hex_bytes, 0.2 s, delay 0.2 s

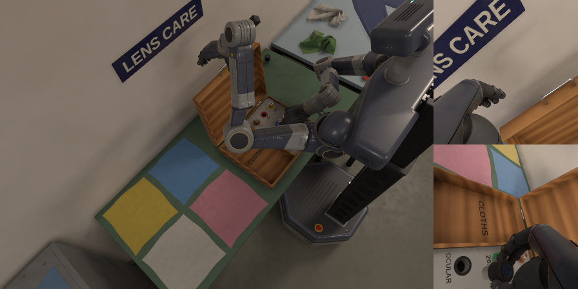R 211 1088 662, -3 99 17, -99 0 -17, 24, tips 15 26 124, 24 65 125, 6 64 125, -10 42 56, -22 41 51. L -69 738 712, 0 100 0, 75 0 -66, 96, tips 15 12 123, 21 -106 124, 4 -106 125, -13 -107 122, -28 -104 102. Base. Camera 1224, -9 87 48, 99 11 0

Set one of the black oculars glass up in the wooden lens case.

85A8128BD8067FC80EE86800800800800800800800800800800800800800800800800800800800800800000800800800800800800800800800800800800800800800800800800
